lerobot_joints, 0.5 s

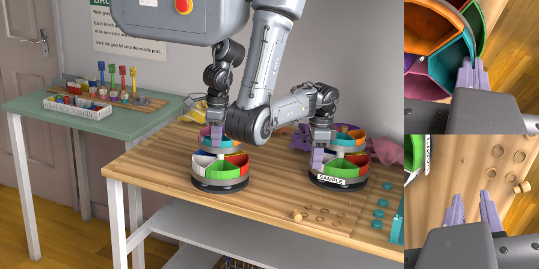R joints -27 -4 7 117 21 -90 37, 260 -306 144, 0 0 -100, -92 -40 0, 24. L joints 72 -7 -126 111 -64 -28 131, 175 -15 179, 0 0 -100, -97 -24 0, 3. Torso joints 757. Base. Camera -1079 -630 830, 81 43 -41, 47 -88 1
{"right_j1.pos": -27.3, "right_j2.pos": -4.0, "right_j3.pos": 7.5, "right_j4.pos": 117.4, "right_j5.pos": 20.8, "right_j6.pos": -90.0, "right_j7.pos": 37.0, "right_grip.pos": 26, "left_j1.pos": 72.0, "left_j2.pos": -6.6, "left_j3.pos": -125.7, "left_j4.pos": 111.1, "left_j5.pos": -64.3, "left_j6.pos": -28.3, "left_j7.pos": 131.0, "left_grip.pos": 3, "t1.pos": 756.8, "forward.pos": 0.0, "left.pos": 0.0, "turn_left.pos": 0.0}

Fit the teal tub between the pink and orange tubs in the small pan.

{"right_j1.pos": -27.3, "right_j2.pos": -4.0, "right_j3.pos": 7.5, "right_j4.pos": 117.4, "right_j5.pos": 20.8, "right_j6.pos": -90.0, "right_j7.pos": 37.0, "right_grip.pos": 26, "left_j1.pos": 71.9, "left_j2.pos": -6.6, "left_j3.pos": -125.8, "left_j4.pos": 111.0, "left_j5.pos": -64.2, "left_j6.pos": -28.4, "left_j7.pos": 130.9, "left_grip.pos": 25, "t1.pos": 756.9, "forward.pos": 0.0, "left.pos": 0.0, "turn_left.pos": 0.0}
